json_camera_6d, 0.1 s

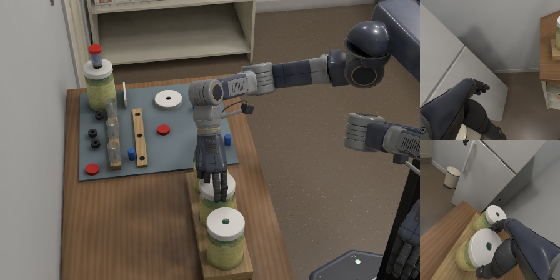R 19 112 1551, 0 74 67, 13 67 -73, 83, tips 14 -2 124, 24 97 125, 6 97 125, -10 43 56, -22 42 50. L 424 245 1324, 1 74 68, 61 -54 58, 96, tips 15 12 123, 21 -106 124, 4 -106 125, -13 -107 122, -28 -104 102. Base. Camera 2158, 0 -74 -67
{"right": {"position": [0.019, 0.112, 1.551], "rotation": [0.992, -0.086, 0.096, 0.128, 0.668, -0.733], "gripper": 0.083, "thumb": [0.014, -0.002, 0.124], "index": [0.024, 0.097, 0.125], "middle": [0.006, 0.097, 0.125], "ring": [-0.010, 0.043, 0.056], "little": [-0.022, 0.042, 0.050]}, "left": {"position": [0.424, 0.245, 1.324], "rotation": [-0.792, -0.409, 0.454, 0.611, -0.538, 0.581], "gripper": 0.096, "thumb": [0.015, 0.012, 0.123], "index": [0.021, -0.106, 0.124], "middle": [0.004, -0.106, 0.125], "ring": [-0.013, -0.107, 0.122], "little": [-0.028, -0.104, 0.102]}, "base": [0.000, 0.000, 0.000]}

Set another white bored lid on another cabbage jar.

{"right": {"position": [0.020, 0.114, 1.553], "rotation": [0.958, 0.193, -0.211, -0.286, 0.646, -0.707], "gripper": 0.069, "thumb": [0.017, 0.037, 0.122], "index": [0.021, 0.076, 0.126], "middle": [0.006, 0.077, 0.124], "ring": [-0.010, 0.044, 0.055], "little": [-0.022, 0.042, 0.050]}, "left": {"position": [0.424, 0.245, 1.323], "rotation": [-0.791, -0.408, 0.455, 0.611, -0.538, 0.580], "gripper": 0.096, "thumb": [0.015, 0.012, 0.123], "index": [0.021, -0.106, 0.124], "middle": [0.004, -0.106, 0.125], "ring": [-0.013, -0.107, 0.122], "little": [-0.028, -0.104, 0.102]}, "base": [0.000, 0.000, 0.000]}
